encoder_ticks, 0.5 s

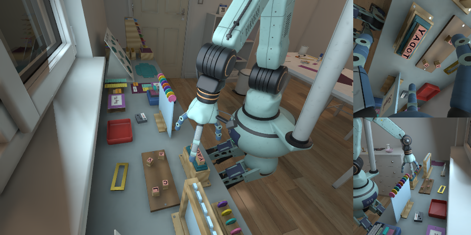R joints -40 6 119 -11 43 36, 299 258 140, 5 4 -100, 98 21 5, 142, tips 0 -82 147, 70 41 147, -70 41 146. Torso joints 149. Camera 423 643 515, -11 -80 -59, -99 8 8
1588,2122,3403,1923,2536,2452,142,0,-82,147,70,41,147,-70,41,146,149

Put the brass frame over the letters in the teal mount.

1627,2169,3314,1940,2576,2435,113,0,-65,147,54,32,147,-53,31,147,149
